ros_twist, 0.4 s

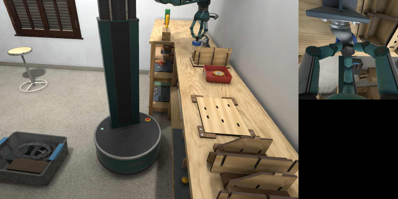R 0 496 952, 10 -10 -99, 69 -71 14, 29, tips 0 -23 152, 20 11 152, -20 12 152. Base. Camera 1006 -196 1244, -78 28 -56, 33 95 3

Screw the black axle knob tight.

twist: {linear: {x: 0.004, y: -0.018, z: 0.110}, angular: {x: 0.00, y: 0.00, z: 0.00}}
gripper: {position: 0.059}
thumb: {thumb_x: 0.000, thumb_y: -0.040, thumb_z: 0.001}
index: {index_x: 0.031, index_y: 0.018, index_z: 0.003}
middle: {middle_x: -0.032, middle_y: 0.019, middle_z: 0.002}
cmd_vel: {linear: {x: 0.000, y: 0.000}, angular: {z: 0.000}}
